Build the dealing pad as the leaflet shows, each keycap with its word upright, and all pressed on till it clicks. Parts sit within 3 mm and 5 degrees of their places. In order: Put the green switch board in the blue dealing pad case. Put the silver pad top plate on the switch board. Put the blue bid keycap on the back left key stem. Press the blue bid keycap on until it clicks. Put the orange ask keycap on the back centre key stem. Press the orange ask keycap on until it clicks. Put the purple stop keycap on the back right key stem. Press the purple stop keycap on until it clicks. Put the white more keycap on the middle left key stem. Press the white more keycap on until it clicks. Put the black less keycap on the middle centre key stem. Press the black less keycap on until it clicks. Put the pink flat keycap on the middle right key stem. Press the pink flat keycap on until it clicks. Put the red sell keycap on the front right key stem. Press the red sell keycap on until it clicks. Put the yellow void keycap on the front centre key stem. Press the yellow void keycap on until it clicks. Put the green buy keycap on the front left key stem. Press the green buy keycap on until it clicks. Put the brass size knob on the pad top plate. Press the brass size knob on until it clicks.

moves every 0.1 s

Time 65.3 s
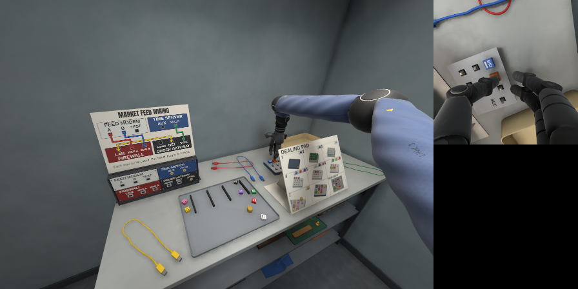C528 R596631463500600504509496599024t500475677i515522679m485521678e611527350

hold
hold
hold
R493488496500494500500t500499500i500502500m500503501
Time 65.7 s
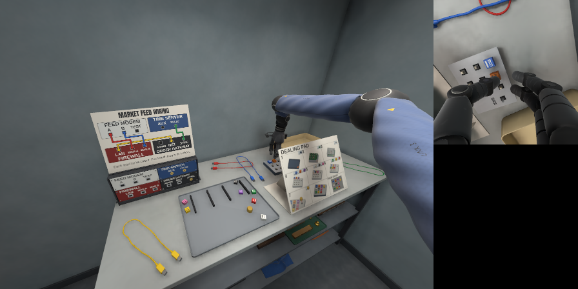C528 R596631462500600504509496600022t500477677i515522679m485521678e611526349

R487479491500486500500
R478480484500477500500m500502500e501481494
R472492479500469500500e502482494
R468499477499465500500
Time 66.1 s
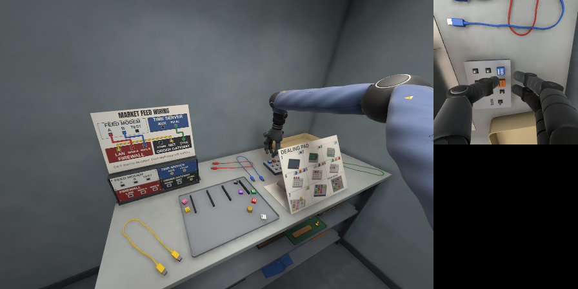C528 R587625456499600504473495596025t500476677i515524679m485523678e613518346

R468500477499464500500
R468499478499464500500
R467499477499464500500
R467498477499464500500e494486497
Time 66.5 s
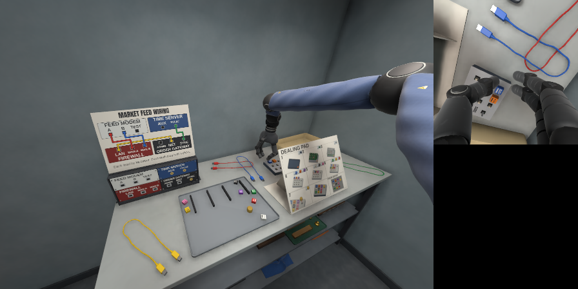C528 R574625447498600503428497569025t500476677i515524679m485523678e614512343

R467499477499464501500
R468499477499464500500e497497500
R468500477499465500500
R468500477499465500500
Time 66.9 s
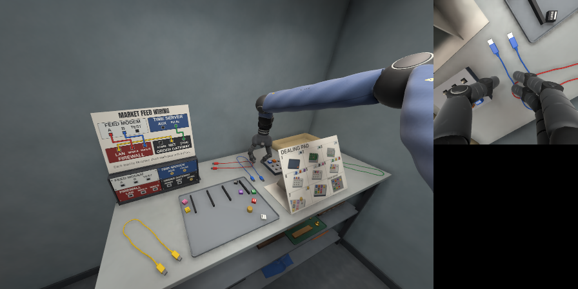C528 R561626437497600501403497525025t500476677i515524679m485523678e613507342

R468498477499464500500
R468498476500464500500e495499502
R469498475500464500500e496500502
R471500474499464500500e493495501
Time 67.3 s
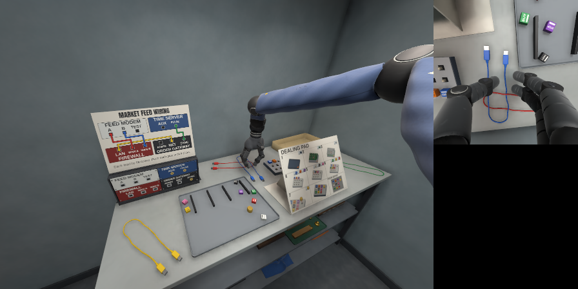C528 R548626427498600499404498472025t500476677i515524679m485523678e611504341

R471499473499464500500e489488499
R472499472500465500500e490487498
R475499470500465500500e491486496
R478499468500464500500
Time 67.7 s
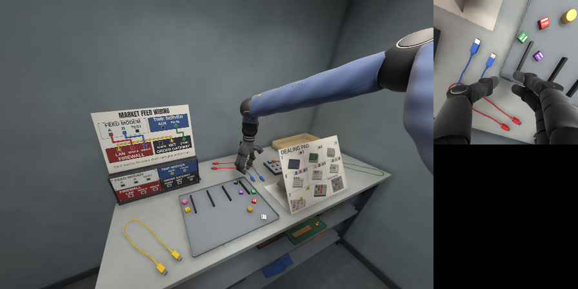C528 R538626416499600499430498428025t500476677i515524679m485523678e607497340

R480499465500464500500
R484500461500464500500e507494494
R488502458500465500500e515501494
R491511461500468501500
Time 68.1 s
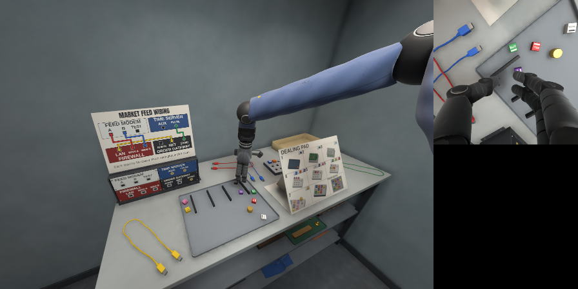C528 R532627400500600500475500403025t500476677i515524679m485523678e609493337

R493520467500473501500
R494524479500484500500
R497521491499494500500
R498512498
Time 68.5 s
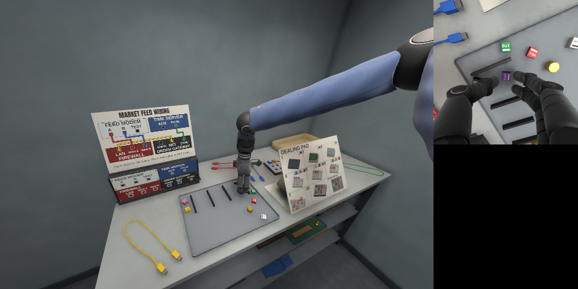C528 R530636393499600499495499400025t500476677i515524679m485523678e611496338

hold
hold
hold
hold
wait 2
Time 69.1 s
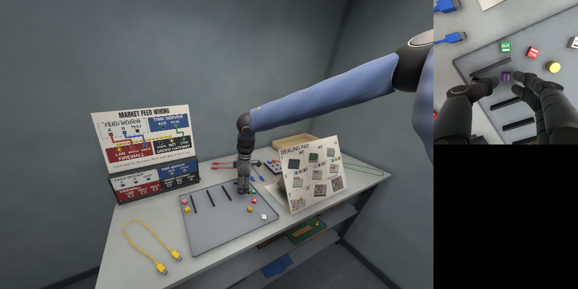C528 R530637393499600499495499400025t500476677i515524679m485523678e611497338

hold
R500499500
hold
hold
R498499499
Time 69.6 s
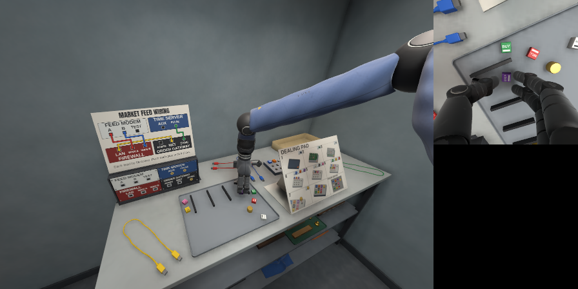C528 R530637393499600499495499400025t500476677i515524679m485523678e611497338

hold
R499500499
R499505499501500500500
R499511499
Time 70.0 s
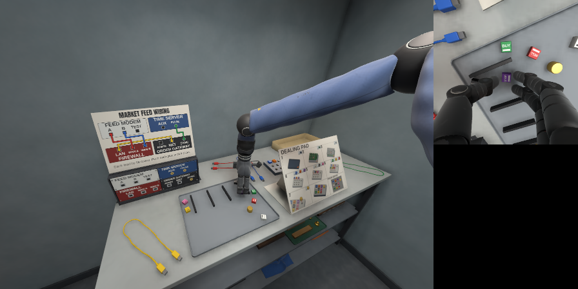C528 R530639393499600500495500400025t500476677i515524679m485523678e611498339

R499514498
R499512499e500509505
R499507499e500504503
hold
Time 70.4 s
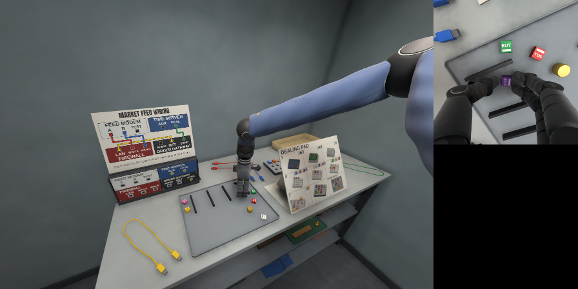C528 R530643393499600500494500400025t500476677i515523678m485523678e610500340

Rt500499500
hold
Rt500505500i500495500m500496500
hold
Rt500505500i500494500m500496500
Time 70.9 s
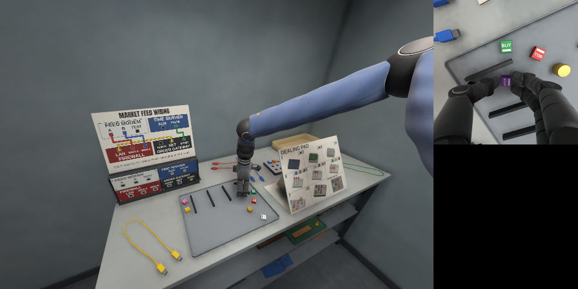C528 R530643393499600500494500400019t500479677i515520678m485520678e610500340

Rt500504500i500495500m500495500
Rt500503499i500498499m500499500
Rt500505498i500497499m500498499
R499501498
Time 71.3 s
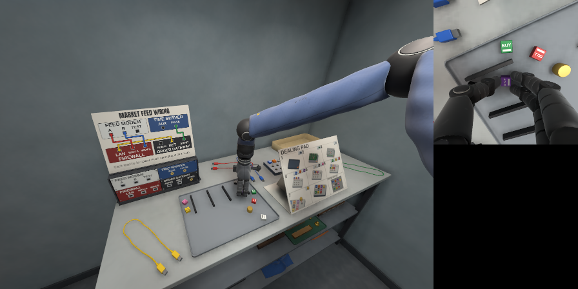C528 R530643393499600500495500400016t500480677i515519678m485519678e610500340

Rt500506498i500496499m500496499
hold
hold
R500485500
R501470504500499500500
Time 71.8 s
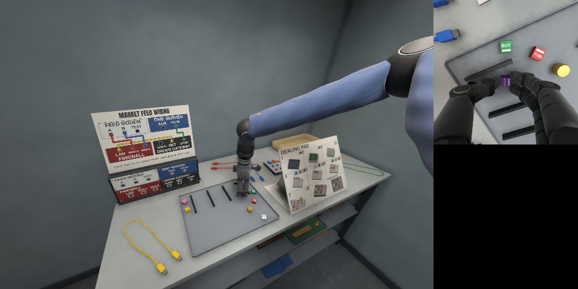C528 R530642393499600500495500400015t500481676i515518678m485518678e611499339

R505459519500498500500
R510461535500497500500e493484493
R518474549500496500500e497503503
R525489554500495500500e499517510
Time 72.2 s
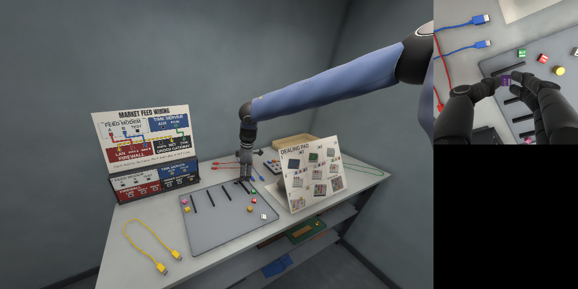C528 R535627406499600500499500400015t500481676i515519678m485519678e610494337

R535499552500495500500e504524512
R543500548501495499500e507525510
R548498542501494499500e508520507
R551498538501494499500e510523507
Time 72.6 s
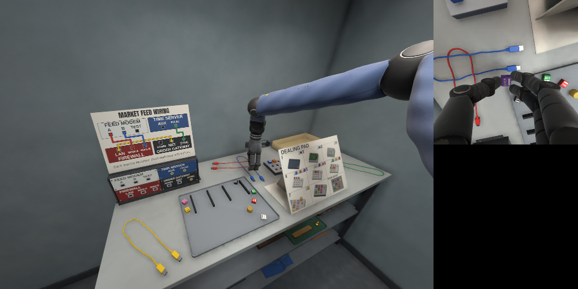C528 R552627426498600499507499400015t500481676i515519678m485519678e612502340

R552498536501494499500e508521506
R554500534501495499500
R555499534501495498500
R555498533501494498500e498518508
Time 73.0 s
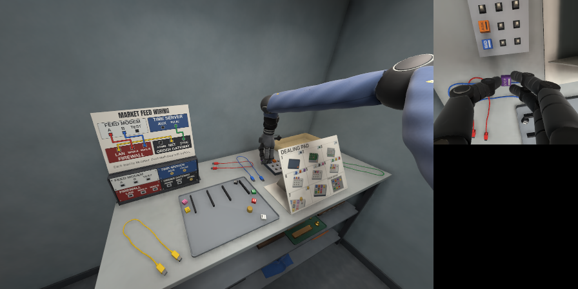C528 R574627442499600499515499401015t500481676i515519678m485519678e614508342

R555498532501494499500e498523510
R556500531501495499500
R551502529501495498500
R542505525501495498500
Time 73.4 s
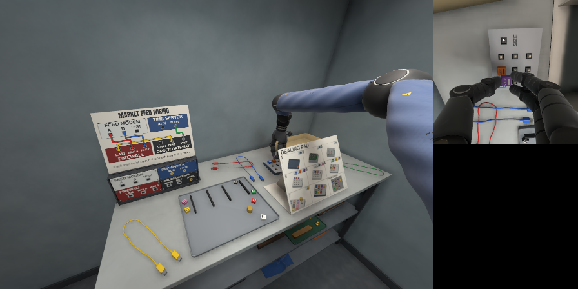C528 R597627455499600499523500403015t500481676i515519678m485519678e611516346

R526511516
R512516506
R503512500e502518504
hold
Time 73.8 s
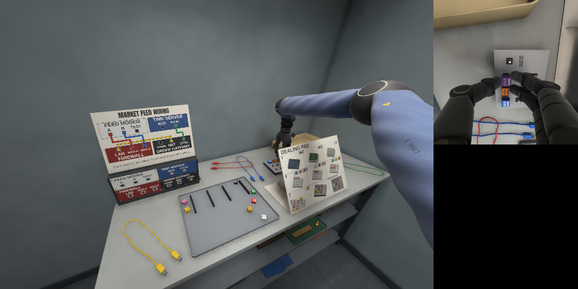C528 R605632459500600500526500403015t500481676i515519678m485519678e609522349

R499499499501500499500
hold
R498498499
hold
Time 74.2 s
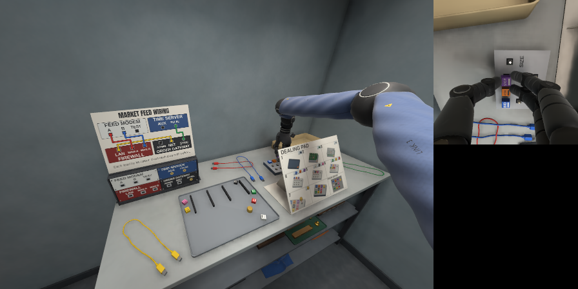C528 R605633460501600501526500403015t500481676i515519678m485519678e610522349

hold
hold
Ri500495498
R499498498
hold
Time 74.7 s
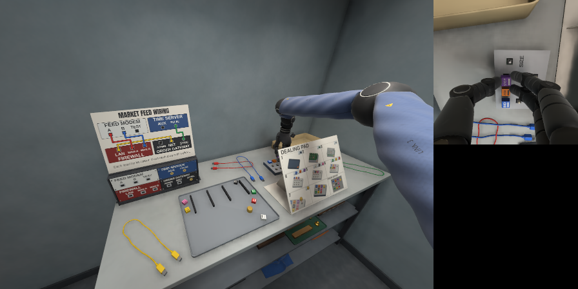C528 R605633460501600501526501403015t500481676i515518678m485518678e610522349

hold
hold
R499502499499501502500
R499507499498502503500
R499509499498502502500
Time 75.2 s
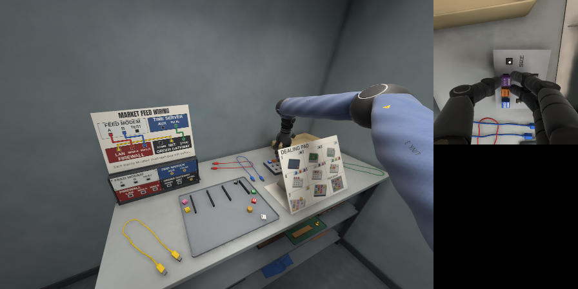C528 R605633460499600500525500403015t500481676i515518678m485518678e610524350

R499508499
R498504499
hold
hold
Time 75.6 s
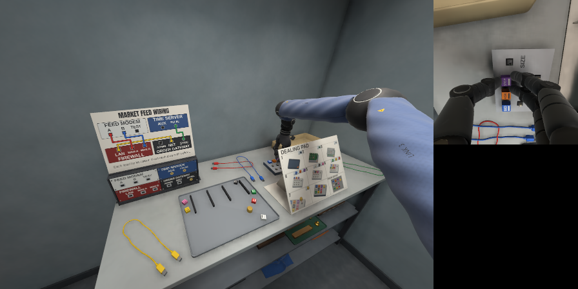C528 R604637460498600498524499403015t500481676i515518678m485518678e609526350

hold
hold
Rt500503499i500497499m500497499
Rt500501500i500499500m500499500
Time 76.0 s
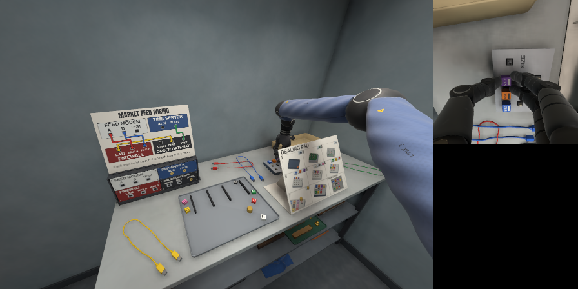C528 R604637460498600498524499403015t500481676i515518678m485518678e609526350

Rt500499500i500501500m500501500
Rt500498500i500502500m500502500
Rt500497500i500503500m500503500
hold
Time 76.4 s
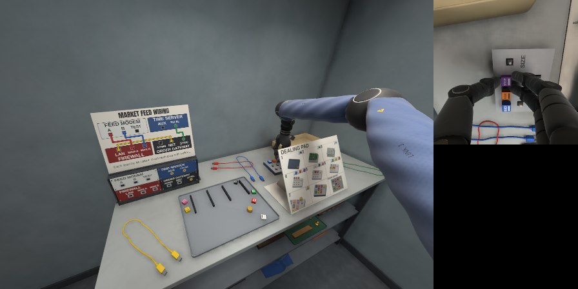C528 R604637460498600498524499403020t500478677i515521678m485521678e609526350

Rm500502500
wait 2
R499495498
R499492499
R499490499
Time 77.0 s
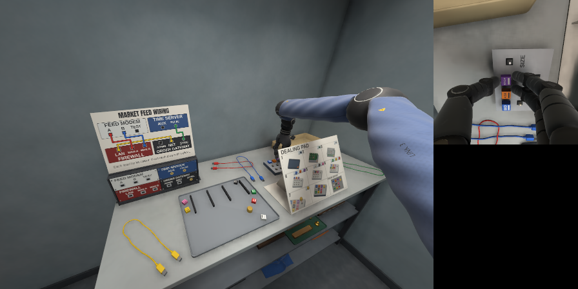C528 R604635460498600499524499403022t500477677i515522678m485522678e609525350

R499489498
R499489498
R499490498
R499494499
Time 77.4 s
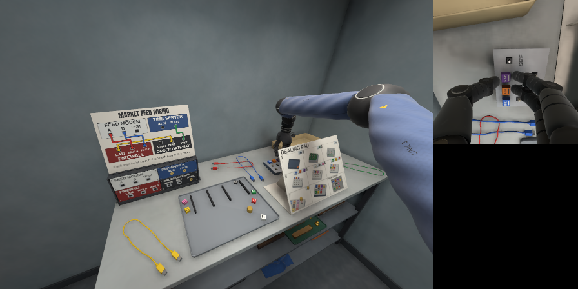C528 R604632460498600499524499403022t500477677i515522678m485522678e609523350

hold
hold
hold
R501498492499500499500
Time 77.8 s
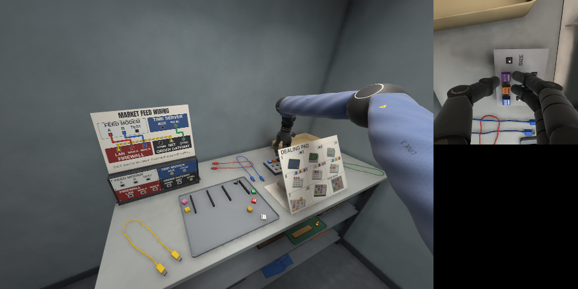C528 R605631460498600498524499403022t500477677i515522678m485522678e608523350

R502497487498500498500
R502497484498500498500
R501499486498500498500
R501502491
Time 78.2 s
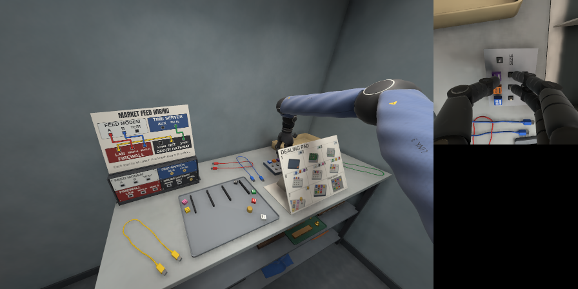C528 R606631455501600496524496403023t500477677i515522678m485522678e611521348

R500505496
R499507499
R499507500
R499507499t500499500
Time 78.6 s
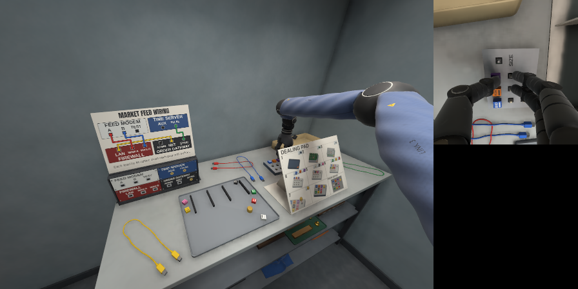C528 R606633455501600496523496403021t500479676i515522678m485522678e611522348

R499509499
Rt500497501
R499506498t500496502
R499501497t500495503
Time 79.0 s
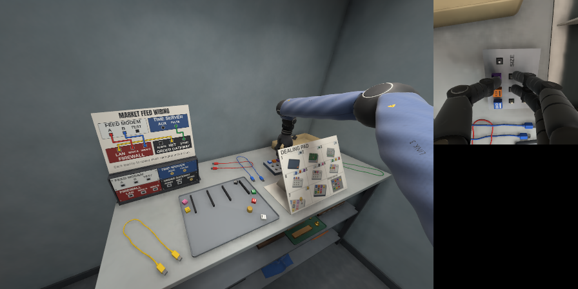C528 R606634455501600497523497403020t500480675i515522678m485522678e612523349

R499496496t500494503
R499492496t500494503
R499488497t500495502
R499489498t500499500
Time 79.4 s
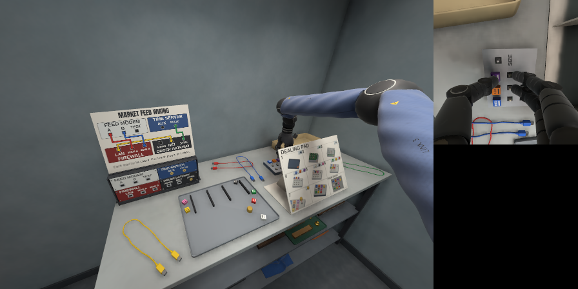C528 R606631454501600496523496403026t500474678i515522678m485522678e612521347

Rt500502499
hold
Rt500502499
hold
hold
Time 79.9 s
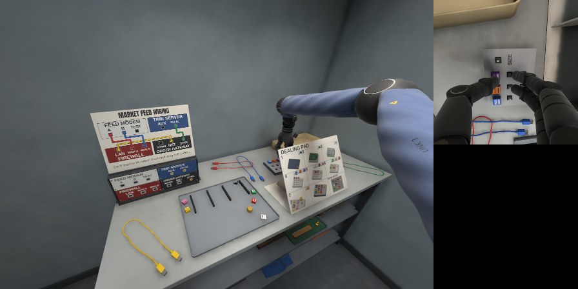C528 R606631454501600495523495403023t500476677i515522678m485522678e611520348

R491487497500502500500t500496500i500505500m500505500
R481479495500505500500
R462482491500510500500
R446493486500514500500
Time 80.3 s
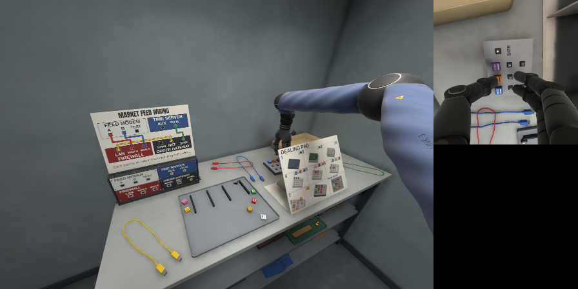C528 R601626453500600495519495402031t500473677i515526678m485526678e611517346

R437499484499517500500
R436500485499517500500e487502506
R435500485500517500500e483495505
R435499484500518500500e483494504
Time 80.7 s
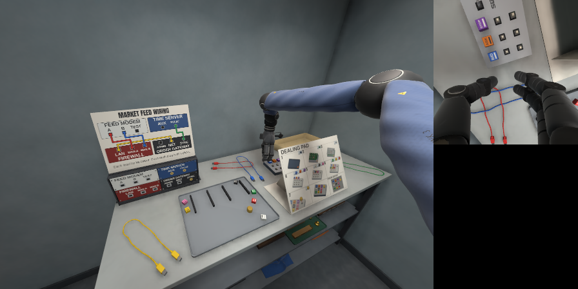C528 R572625446500600495492495400032t500472677i515527678m485527678e608514347

R437498480500519501500e487500506
R439499477500519501500e490498503
R445500468500521501500e496495500
R450500459500523500500e505498497
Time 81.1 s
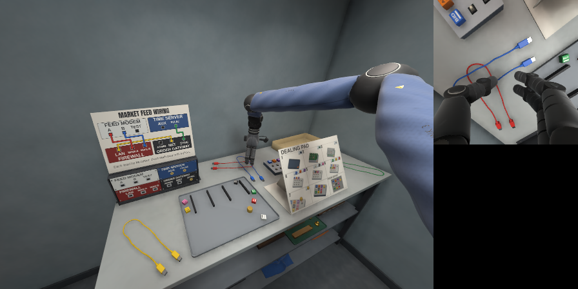C528 R547626436498600496464496407032t500472677i515527678m485527678e604511347

R462499450500524500500e517498492
R473500443500524501500e523493487
R487499438500523501500e532494483
R498499434499522501500e539500481
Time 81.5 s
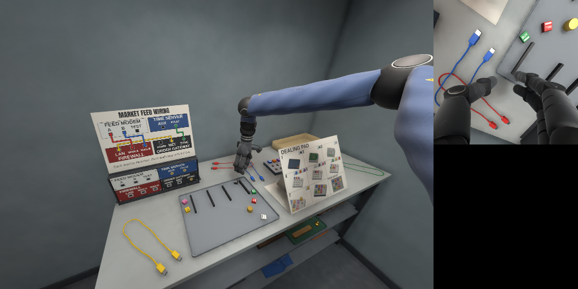C528 R535626414498600498434497425032t500472677i515527678m485527678e614508342

R508499435499520501500e544505479
R514500436498519501500e544507477
R518500436498518500500e543507475
R519500436498517500500e541506474
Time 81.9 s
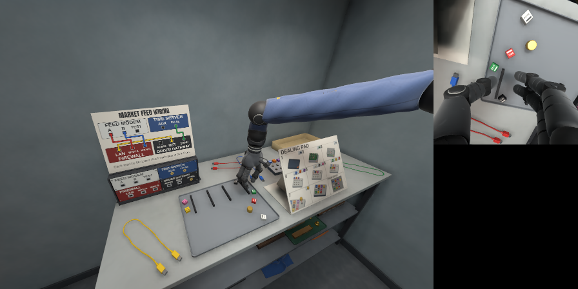C528 R539626391496600498418496443032t500472677i515527678m485527678e631509332

R519500436499517500500e539506473
R518502438499517500500e537507473
R515511448498514500500e530513480
R511521460498510500500e521517489
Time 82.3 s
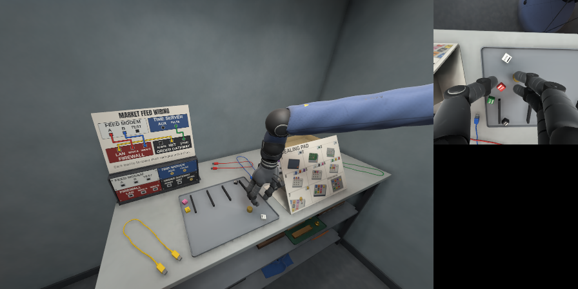C528 R547628363496600499406496467032t500472677i515527678m485527678e646511322

R506525477498506500500
R502522491
R500512498
hold
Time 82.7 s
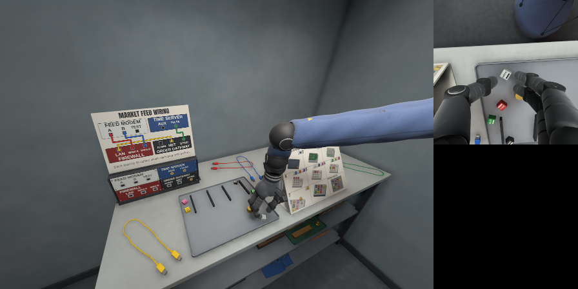C528 R549637357496600498404496472032t500472677i515527678m485527678e648517322

R499499498
R499499498
hold
hold
hold
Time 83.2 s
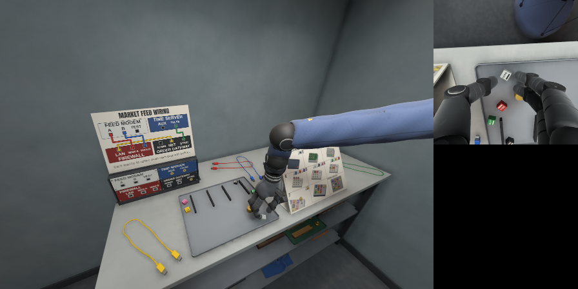C528 R549637357496600498404495472032t500472677i515527678m485527678e649517322

hold
R499499500
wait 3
R499505500500500499500
R499511501
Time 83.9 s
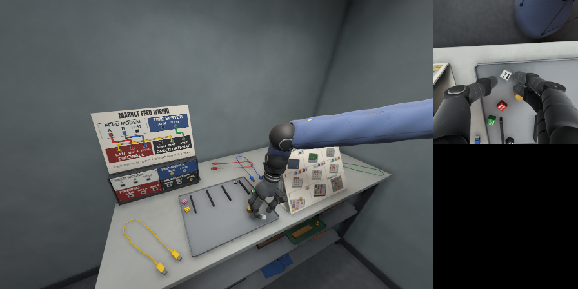C528 R549638357496600498404496472032t500472677i515527678m485527678e648518323

R499514500
R499511500
R499506499
hold
